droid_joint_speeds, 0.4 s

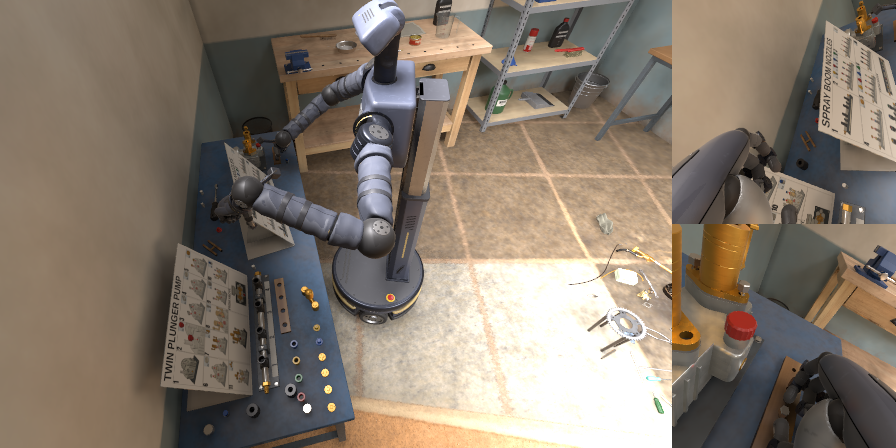R joints 49 33 -80 84 18 -91 133, 571 -254 809, 21 0 -98, 32 -94 7, 8, tips 18 30 106, 18 64 108, 6 43 74, -10 40 66, -22 39 59. L joints 111 99 -94 109 104 -71 -19, 419 460 1153, 0 0 -100, -88 48 0, 23, tips 17 -21 106, 16 -73 108, 6 -44 74, -10 -40 66, -21 -39 60. Torso joints 772. Base. Camera 44 1008 1860, 12 -62 -77, -99 -14 -4

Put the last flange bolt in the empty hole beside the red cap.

[-0.01, -0.01, 0.00, -0.01, -0.01, 0.01, 0.00, 0.96, 0.000, 0.010, 0.001, 0.003, -0.012, 0.000, 0.000, 0.000, 0.000, 0.000, 0.000, 0.000, 0.000, 0.000, 0.000, 0.00, 0.00, 0.00, 0.00, 0.00, 0.00, 0.00, 0.76, 0.000, 0.000, 0.000, 0.000, 0.000, 0.000, 0.000, 0.000, 0.000, 0.000, 0.000, 0.000, 0.000, 0.000, 0.000, 0.000, 0.000, 0.000, 0.000]
